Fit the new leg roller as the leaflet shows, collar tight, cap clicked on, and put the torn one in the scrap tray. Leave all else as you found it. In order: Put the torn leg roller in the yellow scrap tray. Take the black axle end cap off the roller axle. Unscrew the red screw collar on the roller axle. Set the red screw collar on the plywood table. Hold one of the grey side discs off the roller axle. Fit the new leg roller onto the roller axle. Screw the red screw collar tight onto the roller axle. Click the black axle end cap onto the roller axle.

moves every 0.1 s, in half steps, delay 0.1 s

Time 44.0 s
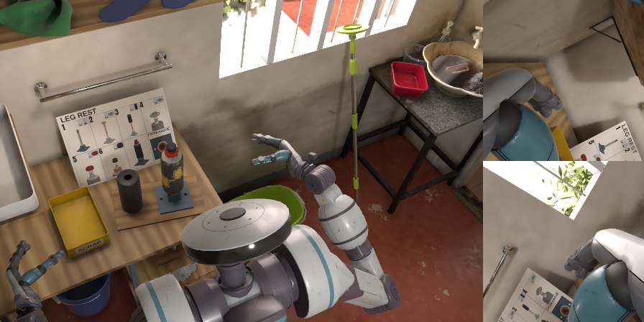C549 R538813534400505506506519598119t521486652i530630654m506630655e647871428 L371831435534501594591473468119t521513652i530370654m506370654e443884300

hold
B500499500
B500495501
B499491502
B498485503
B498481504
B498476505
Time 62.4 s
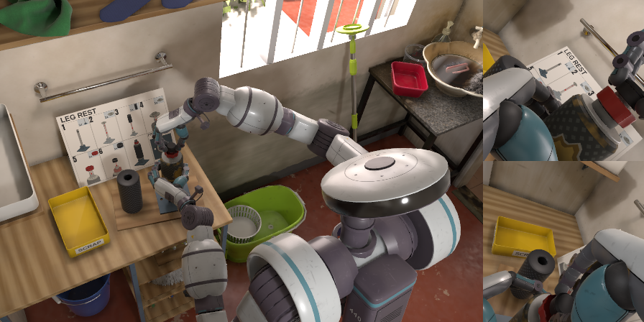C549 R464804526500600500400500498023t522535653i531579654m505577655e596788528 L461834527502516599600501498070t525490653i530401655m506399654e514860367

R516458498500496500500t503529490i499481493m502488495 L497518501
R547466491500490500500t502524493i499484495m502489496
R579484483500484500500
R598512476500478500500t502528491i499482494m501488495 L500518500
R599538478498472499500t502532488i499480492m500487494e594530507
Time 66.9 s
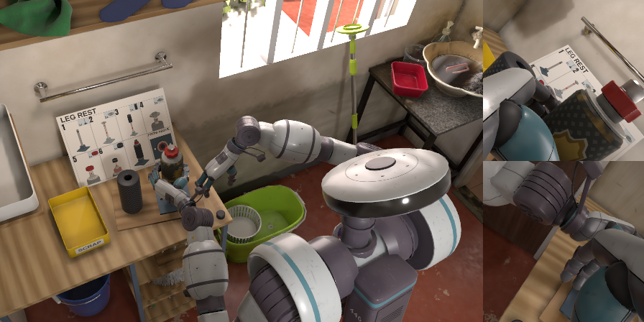C549 R505840513500600500412500452079t521508653i530608655m506607654e636807524 L461836527502516599600501498069t529489653i531401655m506399654e515861367

R469394520500530500500
R466394518500532500500
R462396518500532500500
R456398516500534500500
R448402516500536500500
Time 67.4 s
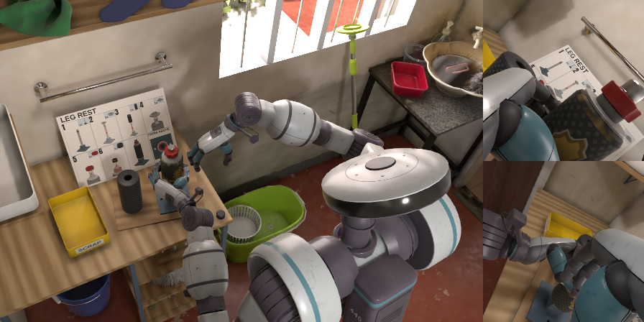C549 R498813518500600500403500477080t521508653i530608655m506608654e628797530 L461836527502516599600501498069t529489653i531401655m506399654e515861367

R436414517500538500500
R422428520500538500500
R408452522500536500500
R395482524502534501500
R400516524503530499500e418484486
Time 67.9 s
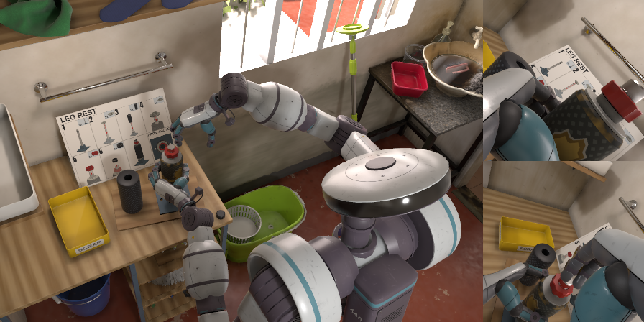C549 R481792522500600499400500509080t521508653i530608655m506608654e609786532 L461836527502516599600501498068t529489653i531401655m506399654e515861367

R415540520503526499500e436498484
R441552516502518501500
R470556509
R492544504
R499524502
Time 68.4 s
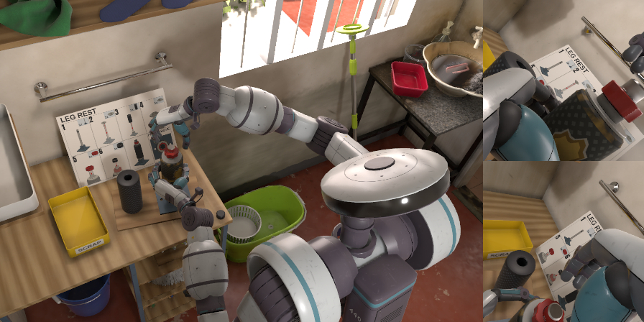C549 R463799526500600499404501528080t521508653i530608655m506608654e595786528 L461836527502516599600501498068t530489653i531401655m506400654e515861367

hold
hold
hold
L498522499
hold
R498506503
